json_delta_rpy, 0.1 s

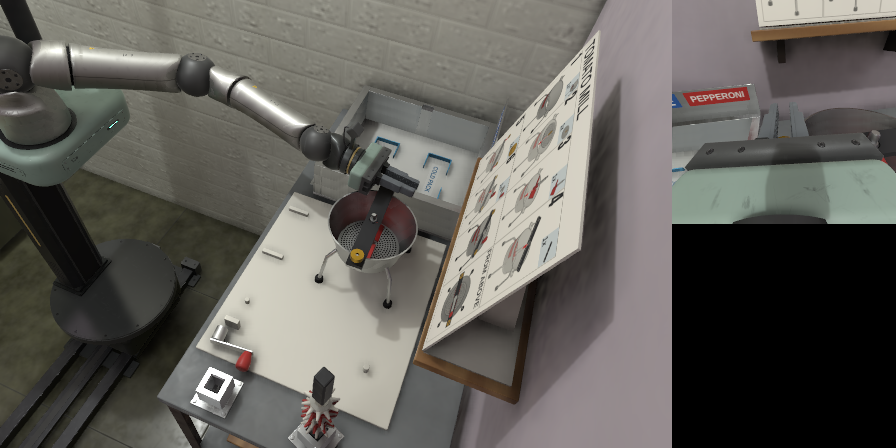R 900 134 192, 99 -9 -7, -9 -100 2, 15. Base. Camera 965 -589 918, -18 60 -78, 93 37 7

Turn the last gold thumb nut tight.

{"arm": {"position": {"x": -10.1, "y": 0.6, "z": 0.7}, "rotation": {"roll": 3.6, "pitch": -0.4, "yaw": -0.5}}, "base": {"forward": -0.1, "left": -0.1, "turn_left": -0.1}}
